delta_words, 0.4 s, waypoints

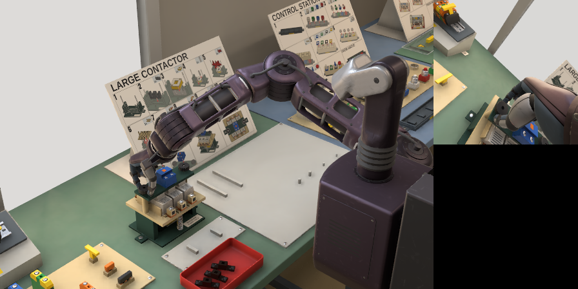R -167 848 1207, 1 100 0, -74 1 68, 15, tips 14 20 105, 13 58 106, 5 38 53, -8 35 47, -18 35 43. Base. Camera 979, 0 52 85, 100 1 0

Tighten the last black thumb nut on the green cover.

R near 1 ccw 52 open 3t499498500i500501500m500500500r500500500l500500500 B500500500
